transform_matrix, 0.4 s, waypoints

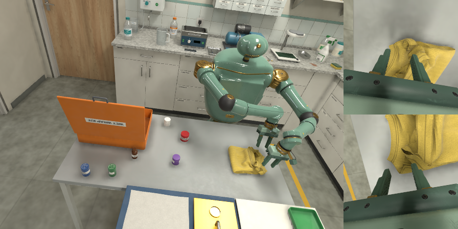R 418 150 70, 29 -8 -95, 4 -99 9, 46. L 558 144 67, 0 -17 -99, 7 -98 17, 45. Base. Camera 1334 -447 941, -79 3 -62, -4 99 11
right matrix: 0.957 0.044 0.287 0.418 0.068 -0.995 -0.076 0.150 0.282 0.092 -0.955 0.070; gripper: 0.046
left matrix: 0.998 0.066 -0.002 0.558 0.065 -0.983 -0.170 0.144 -0.013 0.170 -0.985 0.067; gripper: 0.045
base: 0.000 0.000 0.000

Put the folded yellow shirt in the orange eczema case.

right matrix: 0.957 0.043 0.287 0.417 0.055 -0.998 -0.032 0.154 0.285 0.047 -0.957 0.086
left matrix: 0.998 0.060 -0.010 0.557 0.059 -0.991 -0.120 0.149 -0.017 0.119 -0.993 0.082
